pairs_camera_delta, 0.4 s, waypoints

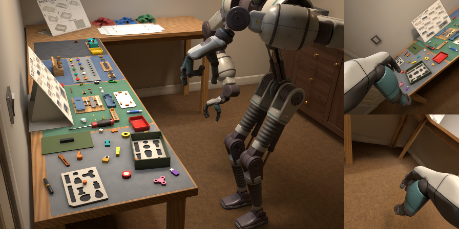R 271 17 2545, -3 89 46, -77 -31 56, 60, tips 21 18 153, 30 98 155, 6 98 154. L 97 -124 1350, -2 89 45, 98 -7 18, 60, tips 22 -2 153, 22 -110 154, 8 -54 93. Base. Camera 1676, 2 -89 -45

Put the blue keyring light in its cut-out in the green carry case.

R: position x=+0 y=+0 z=+0 grip=+1 thumb thumb_x=+1 thumb_y=+0 thumb_z=+0 index index_x=+0 index_y=+0 index_z=+0 middle middle_x=+0 middle_y=+0 middle_z=+0 | L: position x=+1 y=+110 z=+48 rotation rx=-0.2 ry=+9.5 rz=+4.8 grip=-9 thumb thumb_x=+0 thumb_y=-6 thumb_z=+1 index index_x=+0 index_y=+7 index_z=+1 middle middle_x=+0 middle_y=+0 middle_z=-1 | base forward=+0 left=+0 turn_left=+0.0
